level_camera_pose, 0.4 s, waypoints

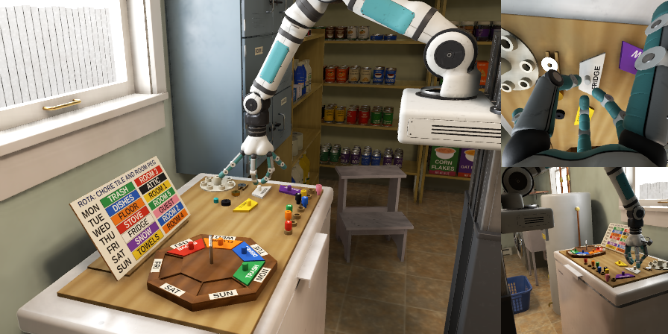R 18 506 1366, 0 100 0, 35 0 -94, 27, tips 0 -21 146, 113 -37 129, 13 17 147, -13 18 146, -113 -36 129. Base. Camera 568, 0 32 95, 100 1 0
R504626591500600500535500406027t500500500i500500500m500500500r500500500l500500500 B500500500

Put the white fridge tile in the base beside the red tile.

R506627591500600500531500405028l501500500
